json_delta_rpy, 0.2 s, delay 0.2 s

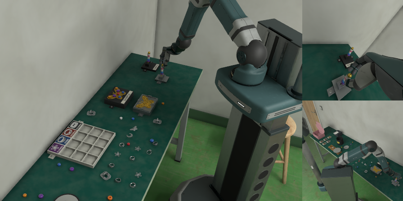R 114 -570 105, 22 -6 -97, -24 -97 0, 24, tips 15 27 124, 24 66 126, 7 66 126. Base. Camera 965 846 1083, -39 -70 -60, -89 45 6

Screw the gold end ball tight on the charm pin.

{"arm": {"position": {"x": 0.8, "y": -0.2, "z": 0.4}, "rotation": {"roll": -0.8, "pitch": 12.0, "yaw": 16.9}}}
